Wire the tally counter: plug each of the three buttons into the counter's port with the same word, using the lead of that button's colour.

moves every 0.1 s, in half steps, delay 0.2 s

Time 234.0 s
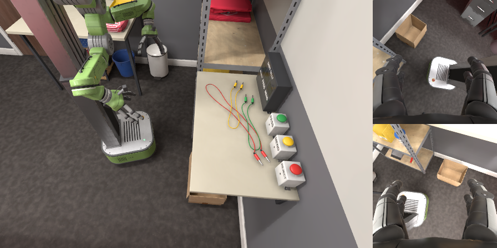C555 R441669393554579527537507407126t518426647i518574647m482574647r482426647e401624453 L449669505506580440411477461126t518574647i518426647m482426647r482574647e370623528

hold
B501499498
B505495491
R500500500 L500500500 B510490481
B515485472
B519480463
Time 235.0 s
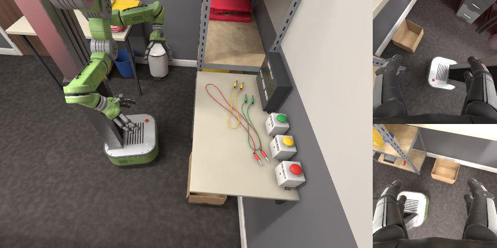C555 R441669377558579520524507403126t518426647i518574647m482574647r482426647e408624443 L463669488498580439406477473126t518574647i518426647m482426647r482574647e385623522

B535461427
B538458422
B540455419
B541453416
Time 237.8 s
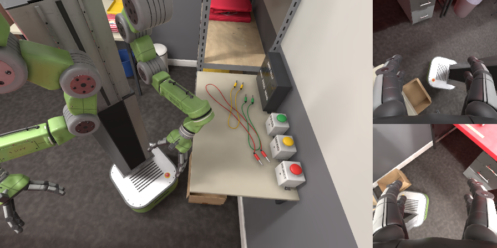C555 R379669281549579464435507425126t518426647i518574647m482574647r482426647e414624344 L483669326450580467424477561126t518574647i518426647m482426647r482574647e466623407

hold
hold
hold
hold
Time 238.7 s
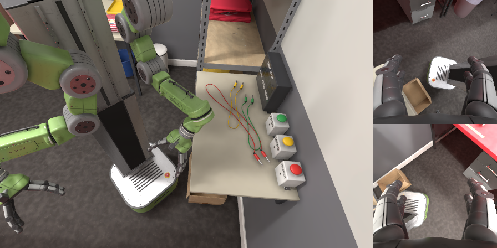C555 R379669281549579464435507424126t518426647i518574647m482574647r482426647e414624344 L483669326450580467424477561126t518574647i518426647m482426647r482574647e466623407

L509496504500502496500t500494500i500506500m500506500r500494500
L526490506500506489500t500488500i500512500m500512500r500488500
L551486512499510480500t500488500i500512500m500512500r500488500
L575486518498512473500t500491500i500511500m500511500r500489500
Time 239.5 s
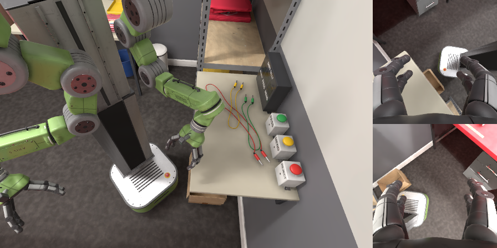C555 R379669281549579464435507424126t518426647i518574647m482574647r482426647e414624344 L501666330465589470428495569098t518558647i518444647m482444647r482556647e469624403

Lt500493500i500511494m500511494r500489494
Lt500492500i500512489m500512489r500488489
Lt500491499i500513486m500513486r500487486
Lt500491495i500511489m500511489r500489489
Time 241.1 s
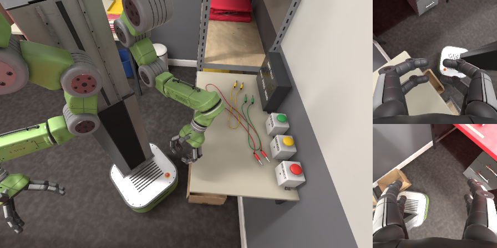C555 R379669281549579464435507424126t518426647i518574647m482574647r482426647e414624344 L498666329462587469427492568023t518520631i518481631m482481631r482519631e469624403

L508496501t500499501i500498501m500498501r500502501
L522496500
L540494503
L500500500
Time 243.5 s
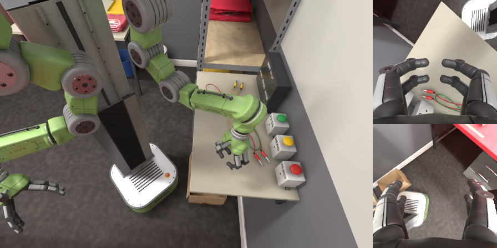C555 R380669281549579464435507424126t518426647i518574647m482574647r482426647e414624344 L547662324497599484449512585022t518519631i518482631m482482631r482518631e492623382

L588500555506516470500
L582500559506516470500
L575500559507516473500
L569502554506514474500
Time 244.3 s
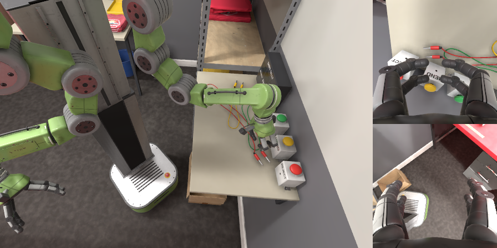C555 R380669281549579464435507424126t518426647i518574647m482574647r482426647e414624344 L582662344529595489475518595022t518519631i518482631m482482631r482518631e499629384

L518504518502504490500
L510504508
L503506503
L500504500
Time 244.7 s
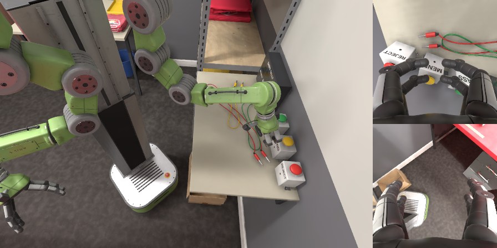C555 R380669281549579464435507424126t518426647i518574647m482574647r482426647e414624344 L588663349537592490481518596022t518519631i518482631m482482631r482518631e500631386

hold
hold
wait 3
L497498503
hold
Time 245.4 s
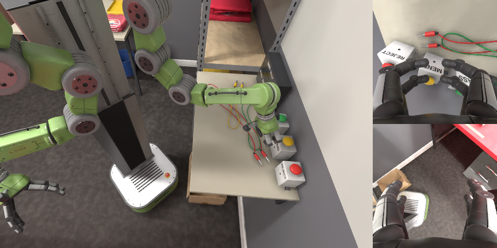C555 R380669281549579464435507424126t518426647i518574647m482574647r482426647e414624344 L589664349537592490481518596022t518519631i518482631m482482631r482518631e499631386

L497496503
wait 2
L499508497501500503500t500502500i500497500m500497500r500503500
L502518494504500506500
L504528491505500509500i500498500m500498500r500502500
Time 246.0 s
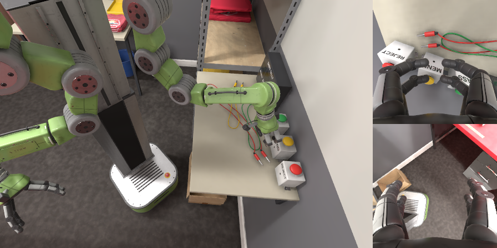C555 R380669281549579464435507424126t518426647i518574647m482574647r482426647e414624344 L589664349537592490481518596022t518519631i518482631m482482631r482518631e499631386

L505536489506500511500
L505546487507502514500
L506552485509502515500
L506554485509502515500
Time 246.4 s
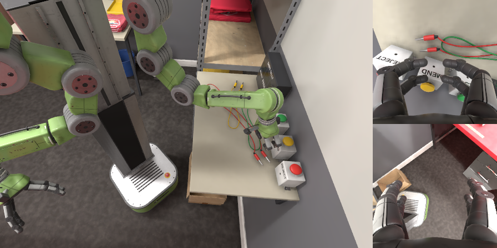C555 R380669281549579464435507424126t518426647i518574647m482574647r482426647e414624344 L589669348532595493480514597026t518521631i518479631m482479631r482521631e503630384

L505556487509502515500
L505550489508502512500
L501542492505502509500
L500530496504500506500
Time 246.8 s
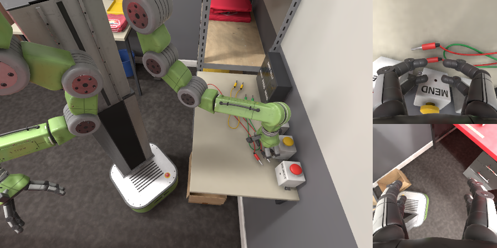C555 R380669281549579464435507424126t518426647i518574647m482574647r482426647e414624344 L591681345521598499481505598026t518521631i518479631m482479631r482521631e510628380

L498522499503500503500
L497516501
L497516501
hold
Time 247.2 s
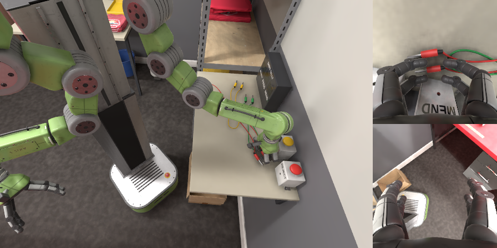C555 R380669281549579464435507424126t518426647i518574647m482574647r482426647e414624344 L591689343515599503481500598026t518521631i518479631m482479631r482521631e513626377

L495508502
L490506503m500498503
L483506504m500497503
L470506505m500497504
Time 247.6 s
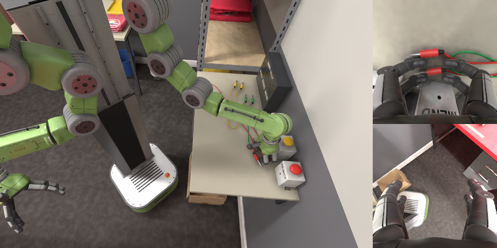C555 R379669281549579464435507425126t518426647i518574647m482574647r482426647e414624344 L591690343516599503481500598026t518521631i518479631m482481628r482521631e513626377

L458508507m500497504
L449506507m500497504
L444506510
L443504507m500499501
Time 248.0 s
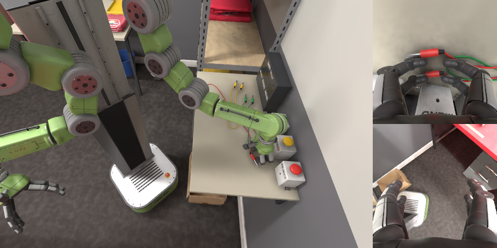C555 R380669281549579464435507425126t518426647i518574647m482574647r482426647e414624344 L587690343516599502481501598026t518521631i518479631m482479629r482521630e509628379

L446500504499500502500m500501499
L449500503m500502498
L455500503
L466500504
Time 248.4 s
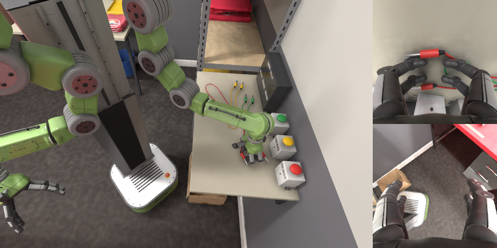C555 R380669281549579464435507424126t518426647i518574647m482574647r482426647e414624344 L577691344516599503481500598026t518521631i518479631m482477632r482521630e500632382

L477500504
Lt500499500
L496500500
hold
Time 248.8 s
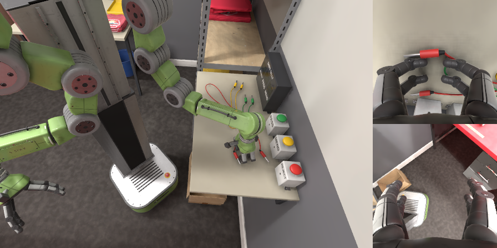C555 R380669281549579464435507424126t518426647i518574647m482574647r482426647e414624344 L569691345515599503481500598026t518521631i518479631m482479631r482521630e494634385

hold
L497494501
L497486501
L500476500
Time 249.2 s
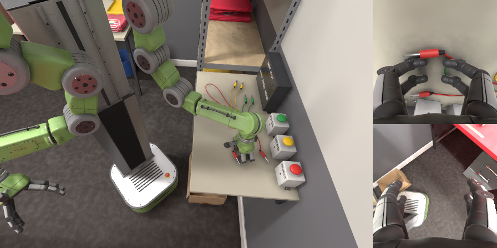C555 R380669281549579464435507424126t518426647i518574647m482574647r482426647e414624344 L568691345515599503481500598026t518521631i518479631m482479631r482521630e494634385

L500468500500502500500t500503500i500497500m500497500r500503500
L499462497498510495500t500509500i500492500m500492500r500508500
L498462495493520491500t500508500r500508500
L499464493491532485500
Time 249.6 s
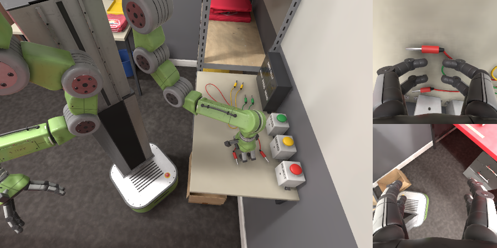C555 R380669281549579464435507425126t518426647i518574647m482574647r482426647e414624344 L568687345515599502482500598026t518521631i518479631m482479631r482521630e494633385

L499468491489540480500
L498472488489540478500
L499478487491536479500
L502488490495526485500
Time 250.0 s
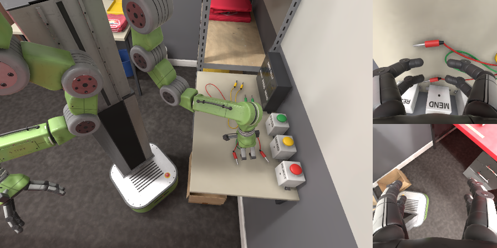C555 R380669281549579464435507424126t518426647i518574647m482574647r482426647e414624344 L569680343524597492503507600041t518529631i518471631m482471631r482529631e490634388

L504498495497516490500
L504504500498508495500
L504506500
L502504501
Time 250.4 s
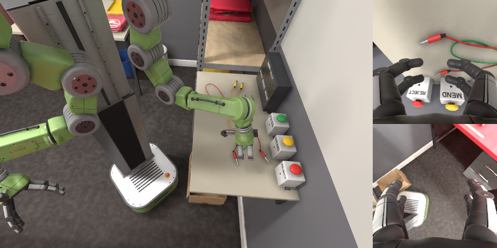C555 R380669281549579464435507424126t518426647i518574647m482574647r482426647e414624344 L569677340532593483524510597042t518529631i518471631m482471631r482529631e485636391

hold
hold
hold
L506500502501494503500t500493500i500505500m500505500r500495500
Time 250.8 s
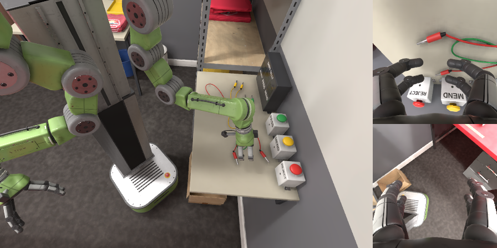C555 R380669281549579464435507424126t518426647i518574647m482574647r482426647e414624344 L570678340533593482525510596042t518529631i518471631m482471631r482529631e485636391

L514502502504486506500
L524504503505480509500i500505500m500505500r500495500
L533506505505474513500i500505500m500505500r500495500
L539510505507470516500
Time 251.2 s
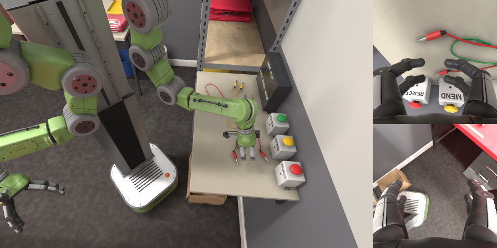C555 R379669281549579464435507424126t518426647i518574647m482574647r482426647e414624344 L572678340532594485518509598032t518523631i518475631m482475631r482525631e487636390

L543512505507468516500t500499500
L543514505504468517500t500502499i500502499m500502499r500498499
L543514505504468517500t500498498i500506497m500506497r500494497
L541518506504468517500t500501500i500501500m500501500r500499500
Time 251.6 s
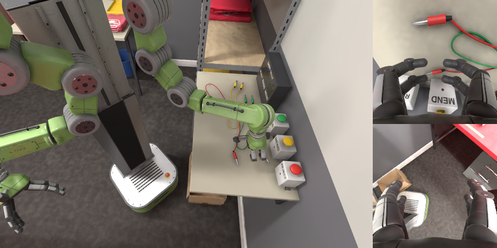C555 R380669281549579464435507424126t518426647i518574647m482574647r482426647e414624344 L580681341523597495496506600027t518521631i518479631m482479631r482521630e498632383

L538522507502468516500t500497500i500504499m500504499r500496499
L529524508500472515500t500500502i500497502m500497502r500503502
L521524506499476513500t500500501
L512520503499484508500
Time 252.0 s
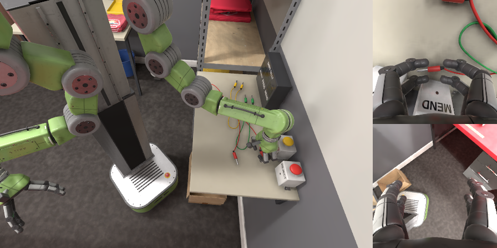C555 R380669281549579464435507424126t518426647i518574647m482574647r482426647e414624344 L589686342510599502473501596023t518521630i518482629m482482629r482518629e512625378

L504514502498490504500
L499512502
L497514501
L497510501
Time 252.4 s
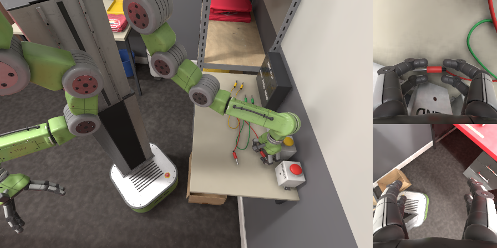C555 R380669281549579464435507424126t518426647i518574647m482574647r482426647e414624344 L591690343505600502463500593026t518521631i518479631m482479631r482521631e519621376

hold
L490500498
L481498492
L469498487
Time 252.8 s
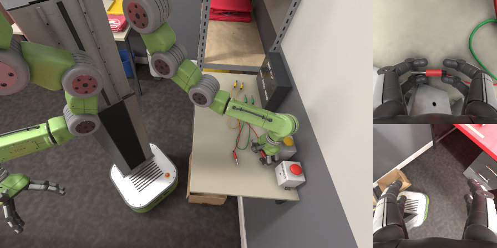C555 R380669281549579464435507425126t518426647i518574647m482574647r482426647e414624344 L591692343505600502463500593026t518521631i518479631m482479631r482521631e519622376

L458498485
L455498484
L457498485
L465498486
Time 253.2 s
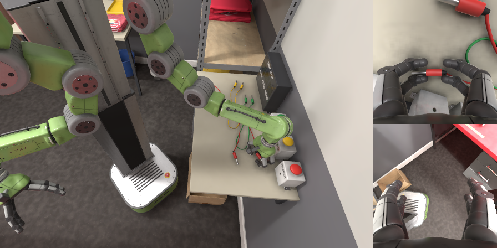C555 R380669281549579464435507425126t518426647i518574647m482574647r482426647e414624344 L584692340505600502463500593026t518521631i518479631m482479631r482521631e514624376

L473500491
L487500495
hold
hold
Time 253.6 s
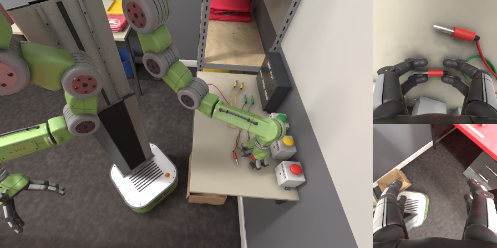C555 R380669281549579464435507425126t518426647i518574647m482574647r482426647e414624344 L578692338505600502463500593026t518521631i518479631m482479631r482521631e509626377

hold
hold
L497490501
L497482503
L498472506
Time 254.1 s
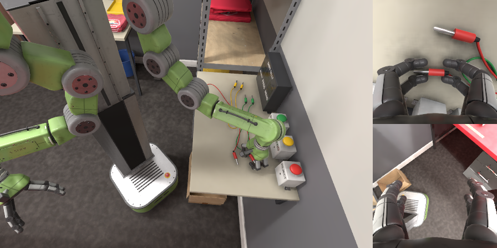C555 R380669281549579464435507424126t518426647i518574647m482574647r482426647e414624344 L578692338505600502463500593026t518521631i518479631m482479631r482521631e509626377

L499464508500502500500t500498500i500501500m500501500
L499458513499512497500t500496498i500504498m500504498r500496498
L500460515496524494500t500498500i500502500m500502500r500498500
L500472511492538488500t500498499i500503499m500503499r500496499
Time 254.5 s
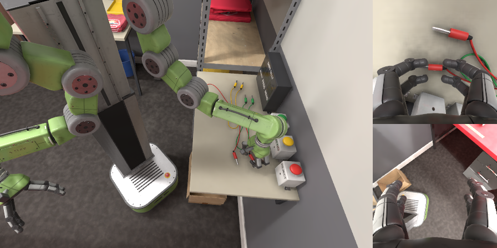C555 R380669281549579464435507424126t518426647i518574647m482574647r482426647e414624344 L578688338505600502463500593026t518521631i518479631m482479631r482521631e508625377

L498482504491550485500t500501501i500499501m500500501r500500501
L497488501492558482500
L499488497495560481500
Re500498500 L496490498498562480500m500499500e474526517
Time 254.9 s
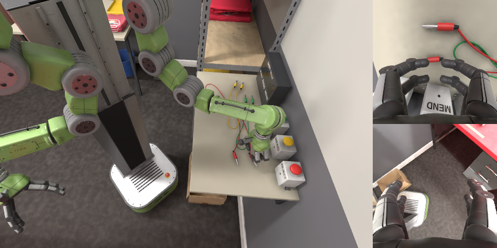C555 R380669281549579464435507424126t518426647i518574647m482574647r482426647e414624344 L578681340512599495488507599020t518518630i518482630m482482630r482518630e504628381

L496490498500562478500
L494492500502562479500
L496490500505562478500
L492492503508562480500
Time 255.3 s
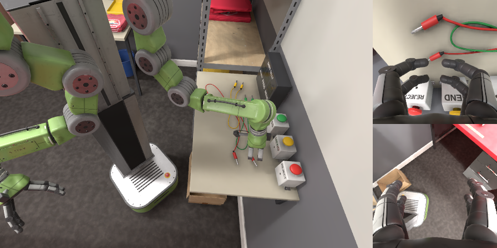C555 R380669281549579464435507425126t518426647i518574647m482574647r482426647e414624344 L578679339522596485533508594022t518519631i518481631m482481631r482519631e498633385

L492492503510560480500
L490496503512560481500
L491498505514560482500
L492500503513552484500
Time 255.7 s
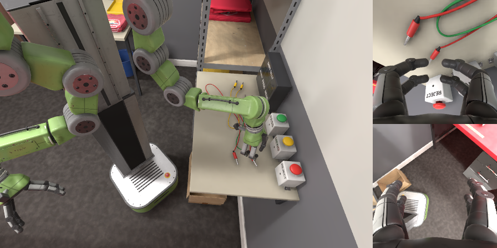C555 R380669281549579464435507424126t518426647i518574647m482574647r482426647e414624344 L577677339527594478571496571022t518519631i518481631m482481631r482519631e494635388

L495504502512544487500
L496504500508530490500
L496502500507518494500
L499504497503508497500
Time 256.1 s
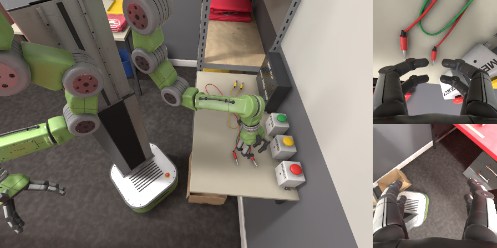C555 R380669281549579464435507424126t518426647i518574647m482574647r482426647e414624344 L576677339529593476589483542022t518519631i518481631m482481631r482519631e491636389

L502504496
hold
hold
hold
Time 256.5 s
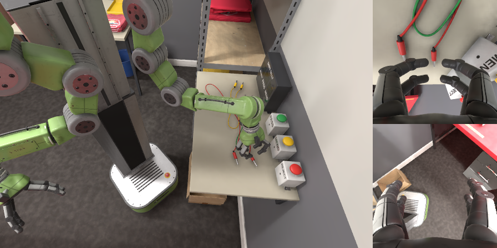C555 R380669281549579464435507424126t518426647i518574647m482574647r482426647e414624344 L576678339530592476593478530022t518519631i518481631m482481631r482519631e491637389

Re500492500 L502506501501500507500e510482496
L504514502505498513500
L506522500507498520500
L506532500509496525500
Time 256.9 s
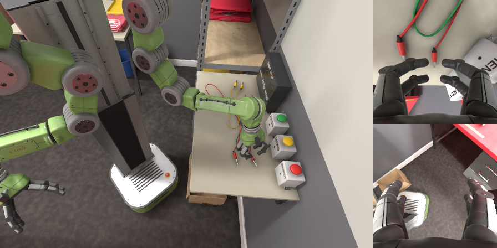C555 R380669281549579464435507424126t518426647i518574647m482574647r482426647e414623344 L577679339527594477593481530022t518519631i518481631m482481631r482519631e492636389

L511530500509494525500
L509530499510494523500
L504522500506496517500
L499516502504498510500
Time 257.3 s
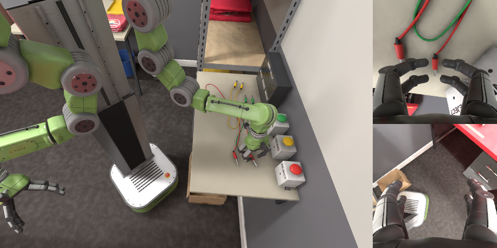C555 R380669281549579464435507424126t518426647i518574647m482574647r482426647e414623344 L578686339511598484594495532022t518519631i518481631m482481631r482519631e501631384

L497514503
L497516501t500497500i500503500m500503500r500497500
L497514501t500495500i500505500m500505500r500495500
Lt500495500i500505500r500495500
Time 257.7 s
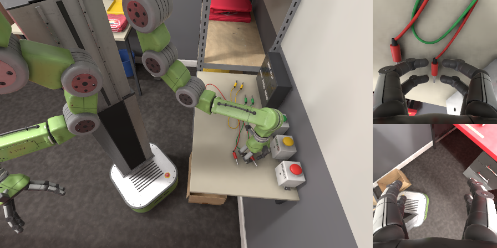C555 R380669281549579464435507424126t518426647i518574647m482574647r482426647e414623344 L578690339504599487594500534022t518519631i518481631m482481631r482519631e507629382

L500500500t500496500i500505500m500505500r500495500
Lt500497500i500505500m500505500r500495500
Li500505500m500505500r500495500
Lt500497500i500505500m500501500r500499500
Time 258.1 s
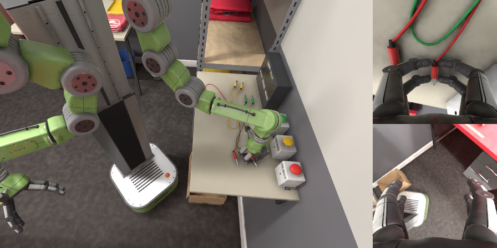C555 R380669281549579464435507425126t518426647i518574647m482574647r482426647e414623344 L578692339505599487594500534012t518514630i518486630m482486631r482514631e507630382

Lt500497500i500505500
Lt500496500i500499500m500499499r500500499
Lt500500499i500501499m500502499r500498499
Lt500493495i500512492m500513493r500486492
Lt500487490i500523484m500523485r500477484
